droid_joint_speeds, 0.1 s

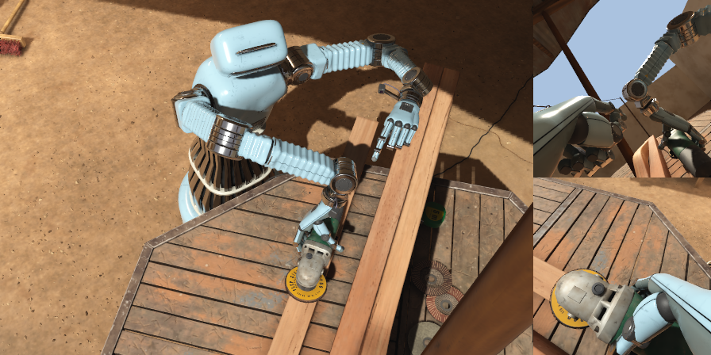R joints 142 37 -119 77 -61 81 25, 652 -64 883, 73 15 -66, -50 -55 -67, 82, tips 15 39 128, 24 141 127, 6 134 128, -11 135 122, -28 141 104. L joints 17 81 24 114 139 -40 -43, 539 202 1010, 35 -51 -79, -45 65 -62, 0, tips 35 -119 86, 32 -167 127, 6 -62 69, -9 -58 63, -22 -57 57. Torso joints 182. Camera 1103 -545 2201, -46 30 -83, 53 85 1

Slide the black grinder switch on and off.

[0.00, 0.00, 0.00, 0.00, 0.00, 0.00, 0.00, 0.37, 0.000, 0.000, 0.000, 0.000, 0.000, 0.000, 0.000, 0.000, 0.000, 0.000, 0.000, 0.000, 0.000, 0.000, 0.000, 0.00, 0.00, 0.00, 0.00, 0.00, 0.00, 0.00, 1.00, 0.000, 0.000, 0.000, 0.000, 0.000, 0.000, 0.000, 0.000, 0.000, 0.000, 0.000, 0.000, 0.000, 0.000, 0.000, 0.000]
